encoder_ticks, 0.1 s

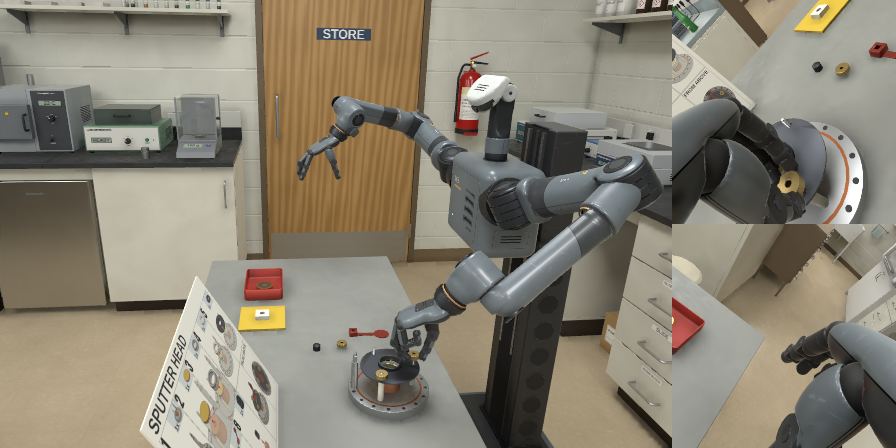R joints 72 101 -50 111 -88 71 -147, 521 -272 290, 0 -1 -100, 100 0 0, 96, tips 17 -13 122, 29 106 123, 6 107 125, -18 107 121. L joints 65 136 -104 118 -34 28 116, 380 468 98, 1 1 -100, -95 31 -1, 15, tips 17 -28 124, 25 -62 125, 6 -57 125, -14 -43 56. Torso joints 557. Base. Camera 636 1342 681, -10 -94 -33, -99 10 2
2870,3194,1476,3305,1042,2858,374,96,17,-13,122,29,106,123,6,107,125,-18,107,121,2793,3595,860,3387,1664,2362,3365,15,17,-28,124,25,-62,125,6,-57,125,-14,-43,56,557,0,0,2048

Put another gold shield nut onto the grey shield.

2870,3194,1476,3305,1042,2858,374,96,17,-13,122,29,106,124,6,107,125,-18,107,121,2793,3593,857,3387,1665,2360,3363,0,18,-44,119,24,-53,122,6,-49,121,-13,-43,56,557,0,0,2048
